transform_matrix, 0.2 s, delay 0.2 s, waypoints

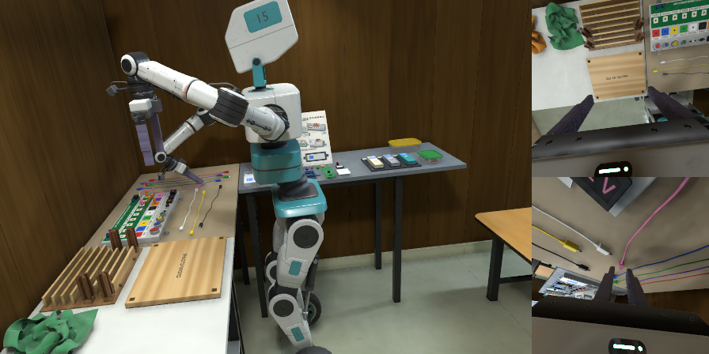R 423 -357 834, -56 -43 -71, 60 -80 0, 27. L 410 379 1189, 0 0 -100, 0 -100 0, 128. Base. Camera 100 1493 1481, -1 -94 -34, -99 5 -10
right matrix: 0.563 0.604 -0.564 0.423 0.426 -0.797 -0.428 -0.357 -0.708 0.001 -0.706 0.834; gripper: 0.027
left matrix: 1.000 0.001 0.000 0.410 0.001 -1.000 -0.001 0.379 0.000 0.001 -1.000 1.189; gripper: 0.128
base: 0.000 0.000 0.000

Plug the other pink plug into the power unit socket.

right matrix: 0.569 0.608 -0.554 0.422 0.434 -0.794 -0.425 -0.358 -0.699 0.001 -0.716 0.825; gripper: 0.011
left matrix: 1.000 0.002 0.000 0.410 0.002 -1.000 -0.001 0.379 0.000 0.001 -1.000 1.189
